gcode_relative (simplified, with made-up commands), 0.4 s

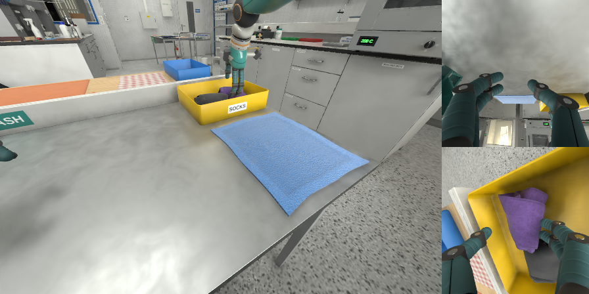R 713 -395 872, 42 -10 -90, -88 21 -43, 81, tips 0 -49 145, 12 49 146, -12 49 147. L 469 162 902, -12 -57 -82, 98 -21 0, 41, tips 0 29 146, 12 -28 147, -12 -28 147. Base. Head -30 38. Camera 183 -43 1051, 68 -39 -62, -50 -87 0

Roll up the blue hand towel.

T1 G91 G1 X-14.9 Y5.3 Z43.9 A0.0 B0.2 C1.5 S80.7
T2 G91 G1 X0.0 Y0.0 Z0.0 A0.0 B0.0 C0.0 S40.8
